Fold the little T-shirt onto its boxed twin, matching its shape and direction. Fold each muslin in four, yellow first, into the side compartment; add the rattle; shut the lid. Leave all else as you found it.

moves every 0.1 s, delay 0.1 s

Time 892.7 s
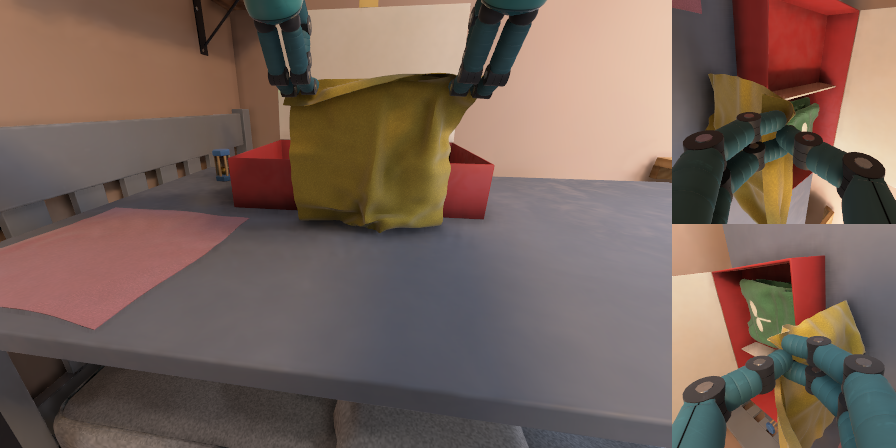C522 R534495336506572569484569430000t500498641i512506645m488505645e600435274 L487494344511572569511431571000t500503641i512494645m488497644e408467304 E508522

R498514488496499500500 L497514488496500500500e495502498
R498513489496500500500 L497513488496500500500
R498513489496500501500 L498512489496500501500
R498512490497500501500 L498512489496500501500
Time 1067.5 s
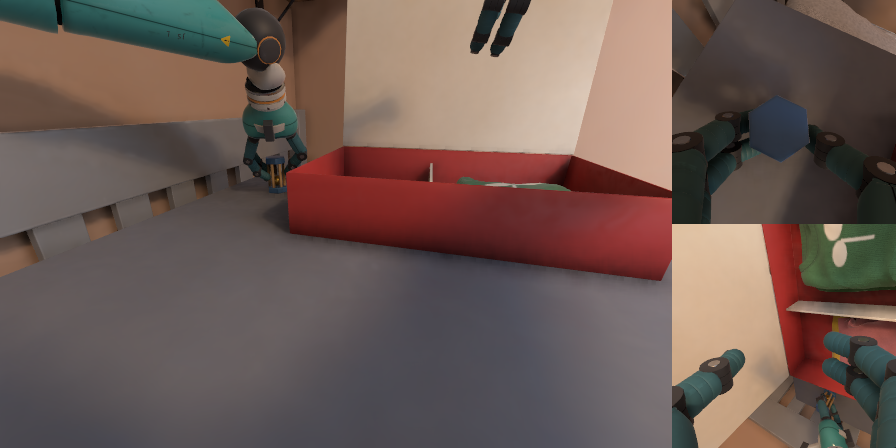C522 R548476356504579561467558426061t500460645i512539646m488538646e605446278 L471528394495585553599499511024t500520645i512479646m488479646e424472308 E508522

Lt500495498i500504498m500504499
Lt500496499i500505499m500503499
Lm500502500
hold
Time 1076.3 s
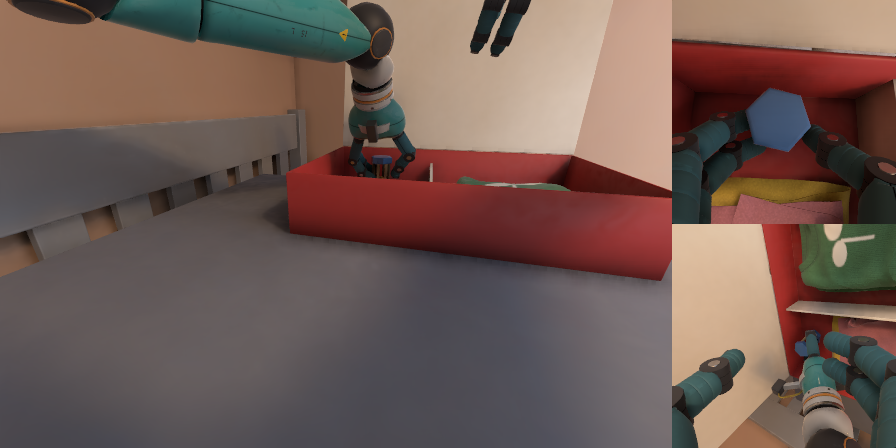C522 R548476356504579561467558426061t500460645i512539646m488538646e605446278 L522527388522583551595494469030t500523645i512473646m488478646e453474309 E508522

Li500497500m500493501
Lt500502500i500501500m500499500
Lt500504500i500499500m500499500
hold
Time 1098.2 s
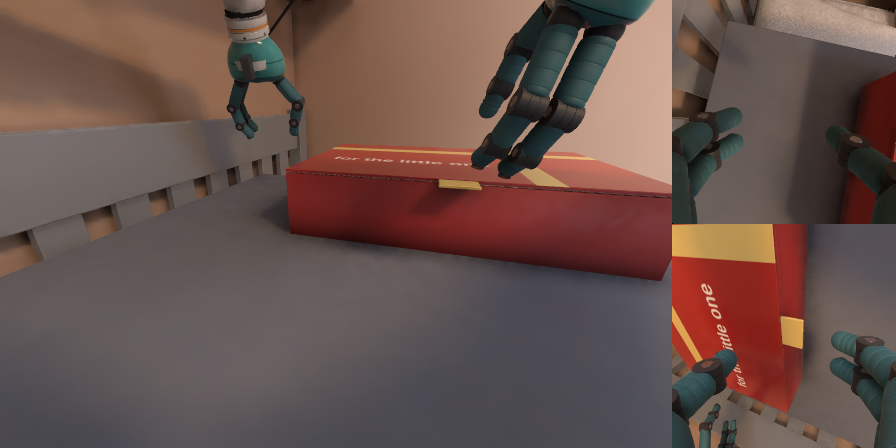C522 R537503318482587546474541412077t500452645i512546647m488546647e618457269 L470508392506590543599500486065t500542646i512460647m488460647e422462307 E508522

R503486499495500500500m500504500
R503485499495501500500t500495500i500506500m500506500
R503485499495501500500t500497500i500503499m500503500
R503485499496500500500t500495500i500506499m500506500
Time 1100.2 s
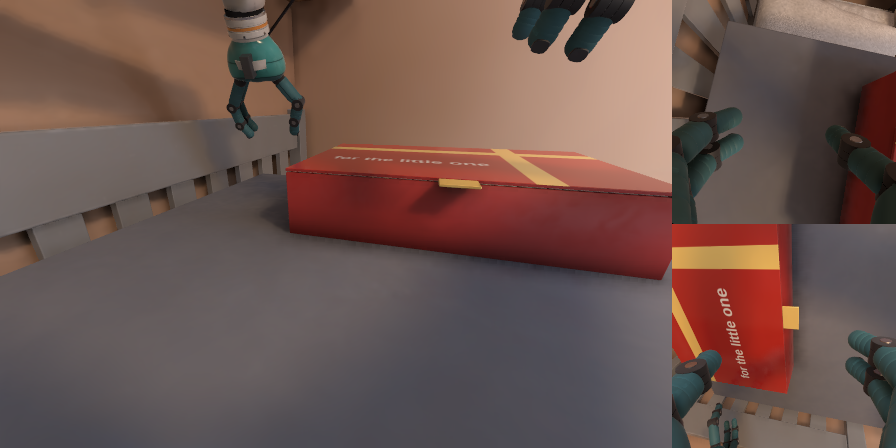C522 R541485317483594529473524407100t500441646i512558647m488558647e616447268 L470507392506590543599500486065t500542646i512460647m488460647e422462307 E508522

hold
hold
hold
hold
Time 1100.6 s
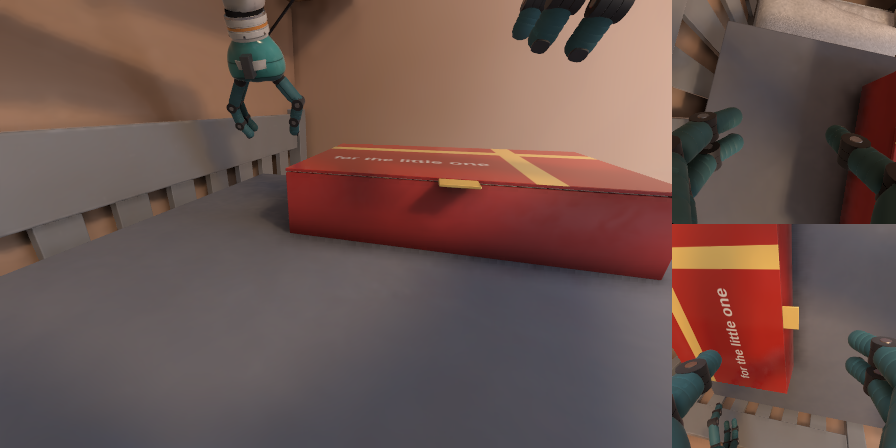C522 R541485317483594529473524407100t500441646i512558647m488558647e616447268 L470507392506590543599500486065t500542646i512460647m488460647e422462307 E508522

done
